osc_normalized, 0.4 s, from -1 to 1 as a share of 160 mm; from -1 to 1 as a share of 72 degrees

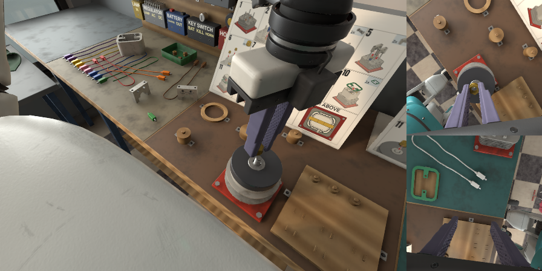R 363 -220 992, 0 0 -100, -100 1 0, 70. L 339 89 997, 0 1 -100, 89 -45 0, 18. Base. Camera 130 47 1254, 50 39 -77, 61 -79 0

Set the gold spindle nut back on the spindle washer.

[0.000, 0.000, 0.000, 0.000, 0.000, 0.000, -0.09, -0.004, -0.050, -0.064, -0.001, -0.002, 0.115, 0.86, 0.000, 0.000, 0.000]
